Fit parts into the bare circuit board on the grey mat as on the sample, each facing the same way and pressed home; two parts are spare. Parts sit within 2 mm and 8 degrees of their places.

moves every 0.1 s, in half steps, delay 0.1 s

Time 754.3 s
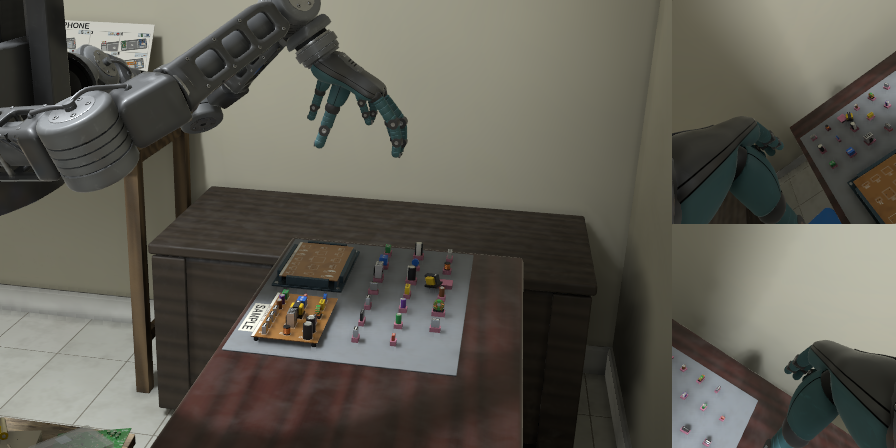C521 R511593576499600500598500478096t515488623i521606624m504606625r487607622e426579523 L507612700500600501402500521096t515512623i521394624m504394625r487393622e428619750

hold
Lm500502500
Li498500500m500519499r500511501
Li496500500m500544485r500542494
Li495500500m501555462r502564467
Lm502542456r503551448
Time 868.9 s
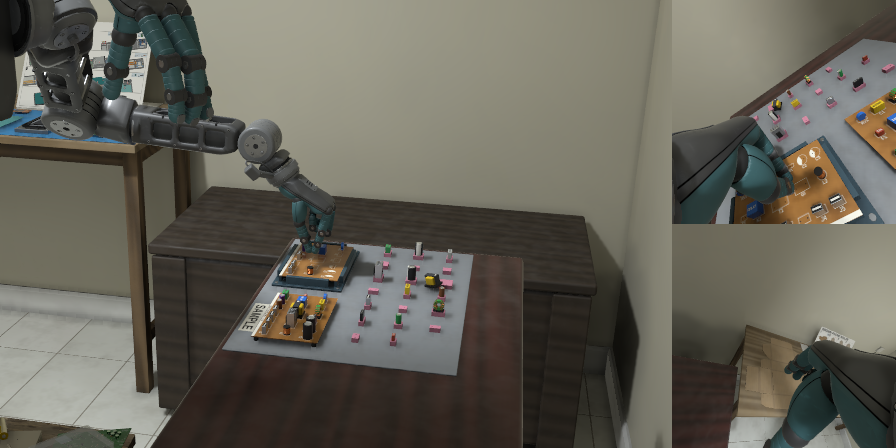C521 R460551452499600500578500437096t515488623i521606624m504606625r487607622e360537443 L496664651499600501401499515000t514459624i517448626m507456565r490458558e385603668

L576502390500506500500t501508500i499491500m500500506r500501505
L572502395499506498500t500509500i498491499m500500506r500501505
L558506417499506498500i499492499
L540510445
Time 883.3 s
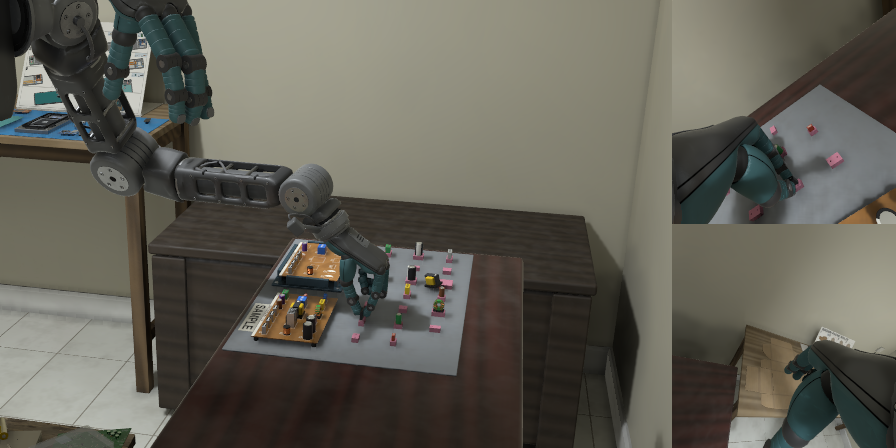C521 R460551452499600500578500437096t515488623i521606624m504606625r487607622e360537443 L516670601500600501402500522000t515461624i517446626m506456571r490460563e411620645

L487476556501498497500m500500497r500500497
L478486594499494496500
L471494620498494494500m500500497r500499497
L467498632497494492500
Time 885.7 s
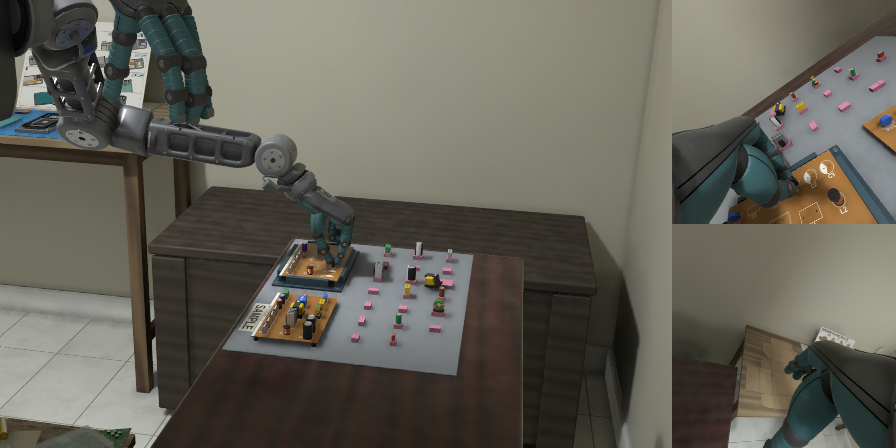C521 R460551452499600500578500437096t515488623i521606624m504606625r487607622e360537443 L505669653505600500401505516000t515462624i517446626m506456563r490458556e390606666

L500500500t501495499i500504499m500499500
L500502500t500499500i500500501m500500501
Lt500502500i500498500m500501500
Lt500504500i500496500m500501500
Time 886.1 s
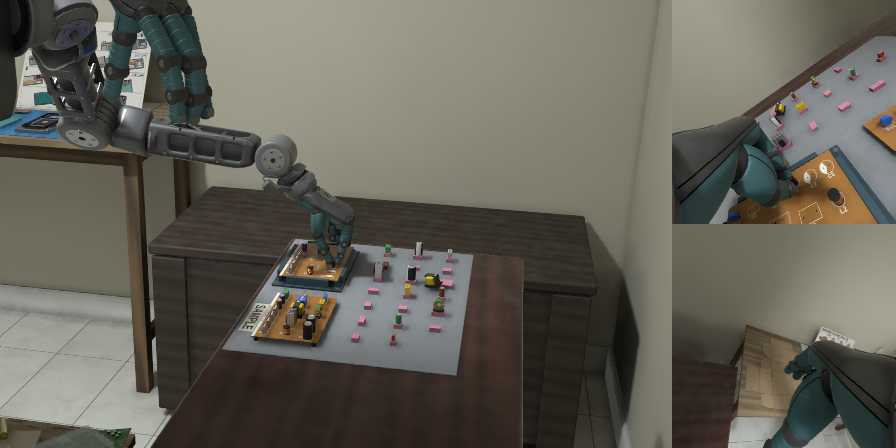C521 R460551452499600500578500437096t515488623i521606624m504606625r487607622e360537443 L505669653505600500401505516000t515462624i517445626m506456563r490458556e390606666

Li500497499
hold
L500498500t501500500i499498500m500499504r500501504
L500484500t500499500i499498500m500500504r500502506
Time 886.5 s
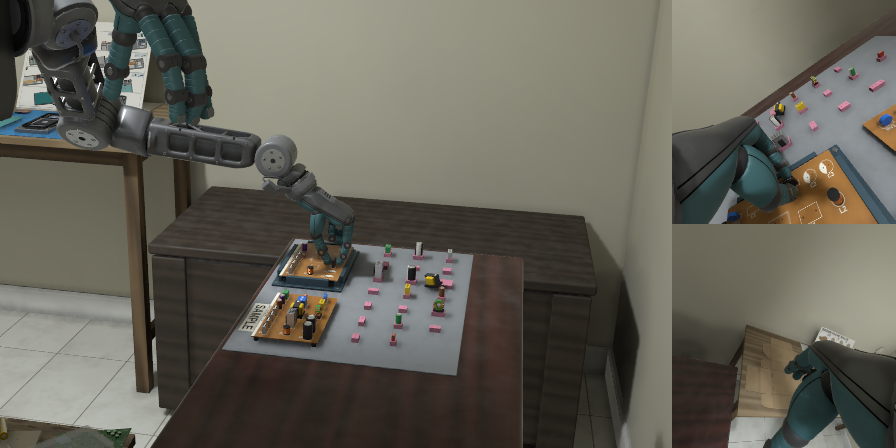C521 R460551452499600500578500437096t515488623i521606624m504606625r487607622e360537443 L505669653505600500401505516001t515466624i517442625m506456564r490458557e390606666

L500472500t499500500m500500508r500502508
L500476500500494507500t499500500
L500490500500490512500t500495500i500505500m500500507r500500504
L501500497501492509500m500500504
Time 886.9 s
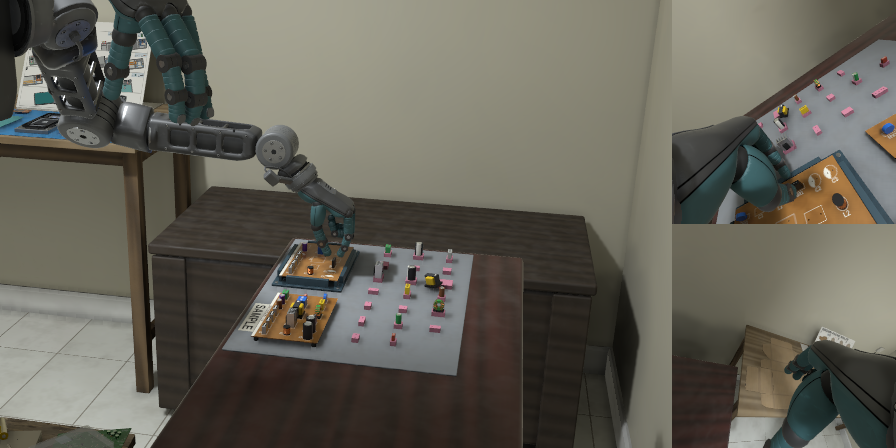C521 R460551452499600500578500437096t515488623i521606624m504606625r487607622e360537443 L504665653502600500401502513002t515465624i516441625m506457571r490460564e390605667

L499504498i500505500
L498504501t500496500i501506500r500500501
Lt500496500
Lt500497499i501505499m500500499
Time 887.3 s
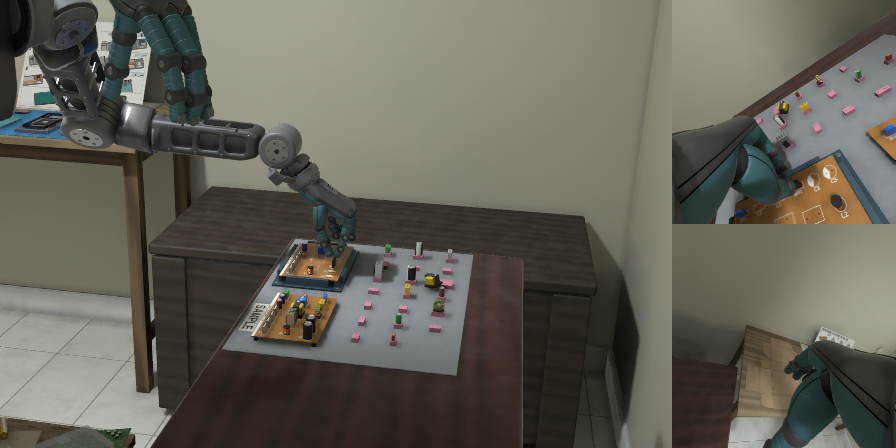C521 R460551452499600500578500437096t515488623i521606624m504606625r487607622e360537443 L504665653499600501401499510000t515460625i517447626m506457574r490460566e392606666

Lt501491497i502510497m500500497r500500498
Lt500495498i501506498r500500497
L502502499m500500497r500500497
L502508499m500500497r500500497
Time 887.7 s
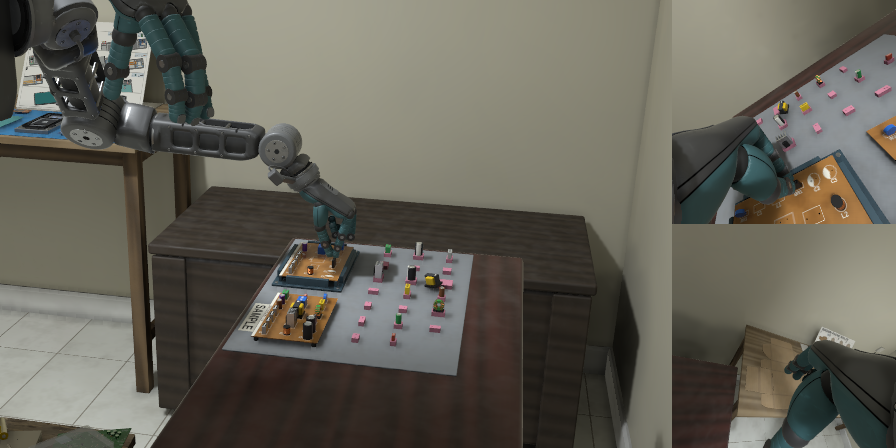C521 R460551452499600500578500437096t515488623i521606624m504606625r487607622e360537443 L504665653499600501401499510000t515460624i517449625m506457572r490460564e392606666

L496518501t500495500i500501500m500500499r500499499
L488528500t500495499i500499500m500500501r500500501
L484534501t500496499i500498500m500500503r500500502
L478542503t501488496i501507497m500500502
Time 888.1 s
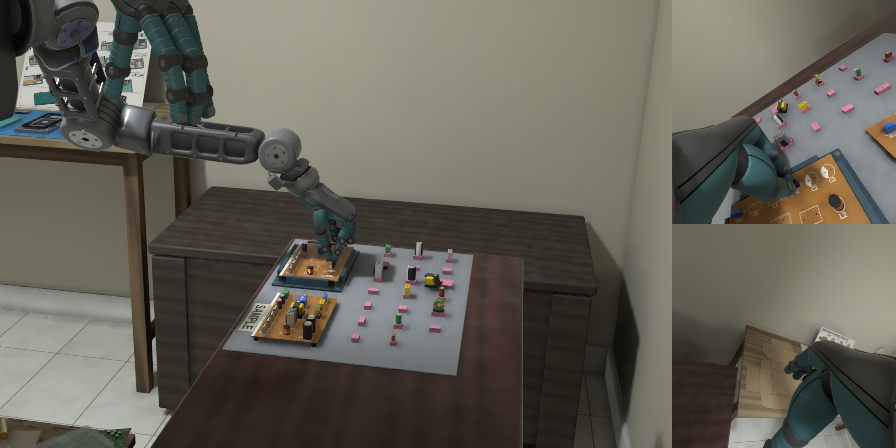C521 R460550452500600500578500437096t515488623i521606624m504606625r487607622e360537443 L505667653501600500401501510000t515462626i517451625m506457571r490460563e391606665

L477542501m500500499r500500499
Lt501485496i501505498m500500497r500499498
Lt501484496i501505498r500500497
Lt502483495i501507497m500500497r500500497
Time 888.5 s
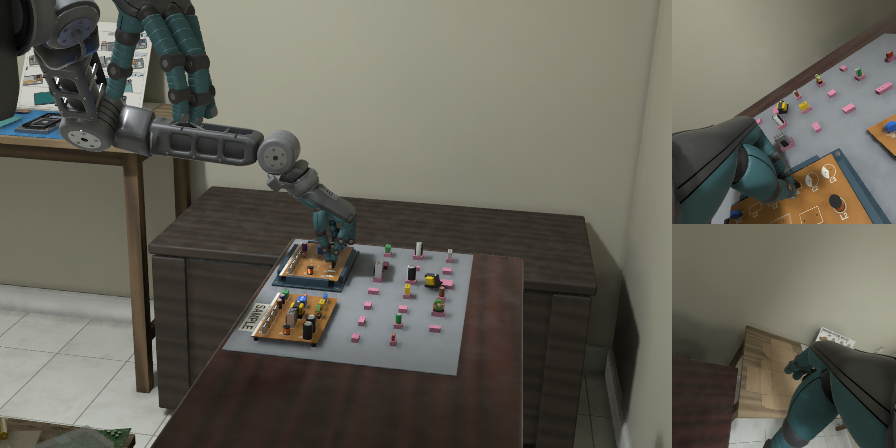C521 R461551452500600500578500437096t515488623i521606624m504606625r487607622e360537443 L505668653502600500401502511000t514463626i518454624m506457570r490459562e390607665

L477536501t502481495i501508497m500500497r500500497
L486510500t502480494i501509496m500500497
L497486499t502479494i502511496m500500497r500499498
L503484501t502483495i502511496r500499498
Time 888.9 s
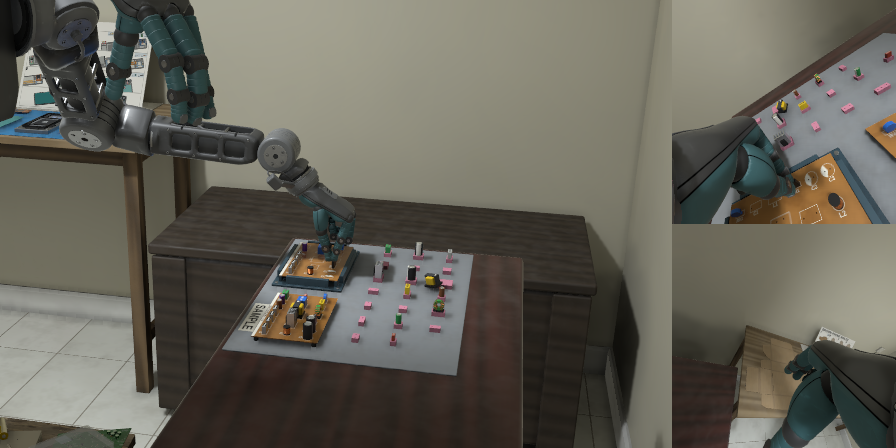C521 R460551452499600500578500437096t515488623i521606624m504606625r487607622e360537443 L504667653500600500401500510000t514460626i517450625m506457566r490459559e391606666

L506488501t501497499i500501500m500499500r500499500
L503496501t502497499i500499501m500500504r500501504
Lm500500506r500501506
Lt502491497i501507498
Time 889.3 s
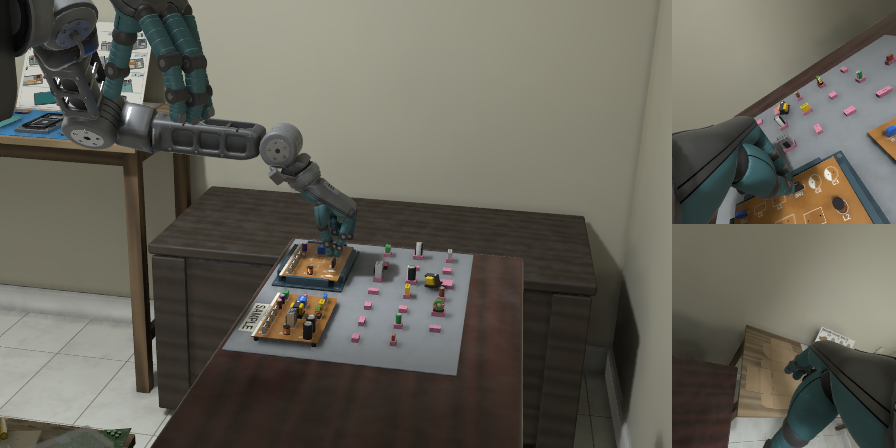C521 R460550452499600500578500437096t515488623i521606624m504606625r487607622e360537443 L505665653499600501401499510000t514460626i517448626m506456568r490459560e392606666

Lt502486495i502513495m500500501r500499500
Lt502486495i502514495m500500497r500500497
Lt502488496i502512496r500500497
Lt501496498i501504499m500500497r500500497
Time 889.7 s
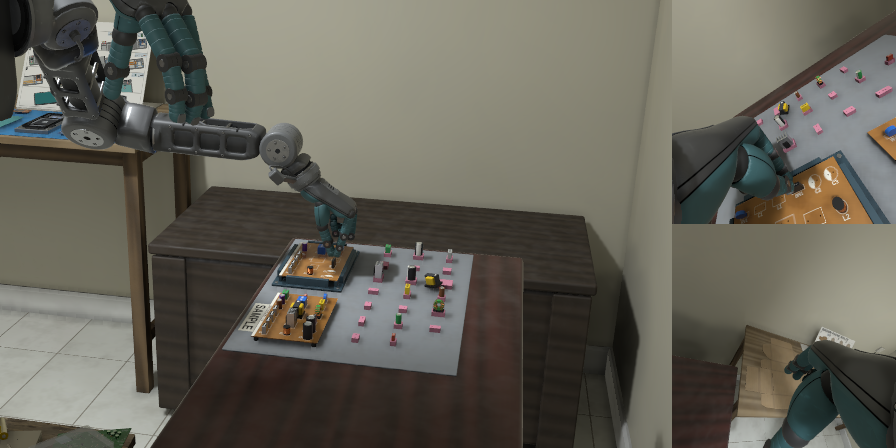C521 R460551452499600500578500437096t515488623i521606624m504606625r487607622e360537443 L505665653499600501401499510000t514458625i517448626m506456569r490459561e392606666

Lt501497498i501503499r500499499
Li501502499m500500501r500500501
Lm500500502r500501502
Lt501497499i500499500m500500503r500501503
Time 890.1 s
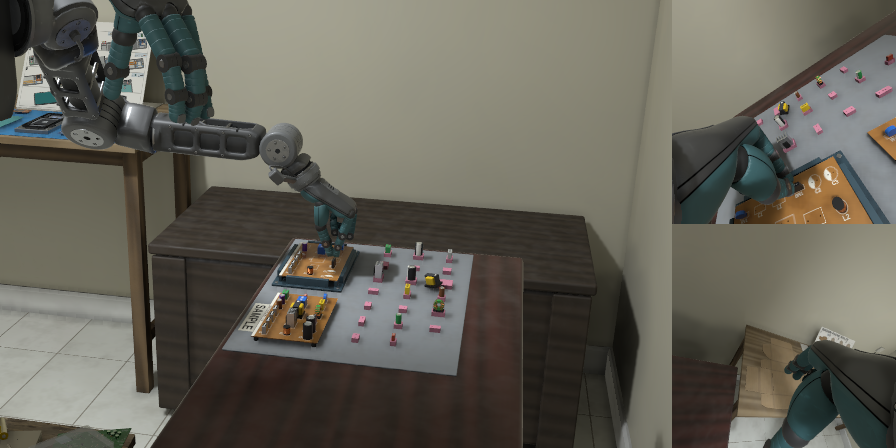C521 R460551452499600500578500437096t515488623i521606624m504606625r487607622e360537443 L505665653499600501401499510000t514461625i517450625m506456568r490459560e392606666

Lt501497499m500500504r500501503
Lm500500504r500500503
hold
Lr500500502
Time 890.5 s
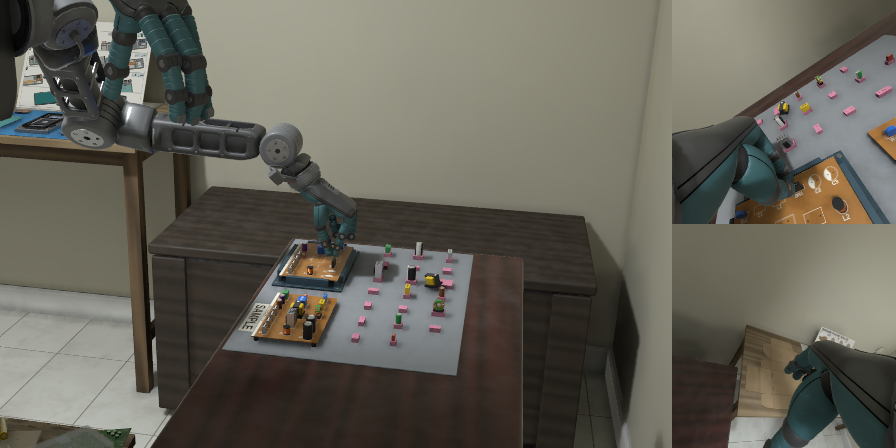C521 R460551452499600500578500437096t515488623i521606624m504606625r487607622e360537443 L505665653499600501401499510000t514462625i518450625m506457573r490460564e392606666

L503498498m500500501
L517492489500502500500
L537488476500504500500
L569490455500506500500t501499499i500495501
L595496437500510500500t501505499i499490501
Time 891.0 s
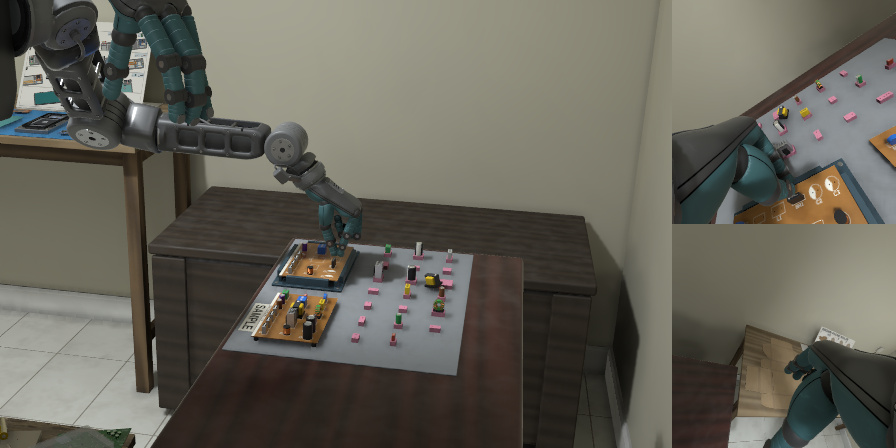C521 R460551452499600500578500437096t515488623i521606624m504606625r487607622e360537443 L508664651499600501401499512000t514462625i518450625m506457573r490460565e396606666

L609500429502512499500t500508499i498486501m500500501r500500501
L605504431502510499500
L579508448500508500500t500504500
L550510467i500497499
